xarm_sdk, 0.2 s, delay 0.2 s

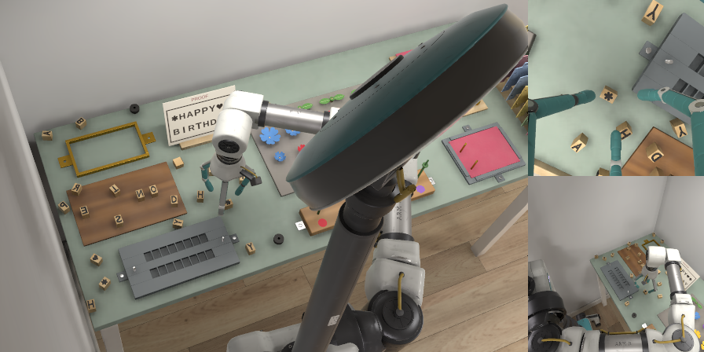R 534 -31 61, 0 0 -100, -12 99 0, 66, tips 0 -38 200, 35 20 201, -34 20 201. Base. Camera -229 280 1572, 45 -24 -86, -29 -95 11
arm.set_servo_cartesian([533.8, -31.4, 60.8, -180.0, 0.0, -173.1])
arm.set_gripper_position(319)
arm.move_thumb(0.0, -38.3, 199.8)
arm.move_index(34.6, 19.9, 200.8)
arm.move_middle(-34.3, 19.7, 200.8)
base.move(0.0, 0.0, 0.0)

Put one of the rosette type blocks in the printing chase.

arm.set_servo_cartesian([533.9, -31.4, 60.9, -180.0, 0.0, -173.1])
arm.set_gripper_position(271)
arm.move_thumb(0.0, -38.4, 199.8)
arm.move_index(28.4, 16.3, 200.8)
arm.move_middle(-28.2, 16.1, 200.8)
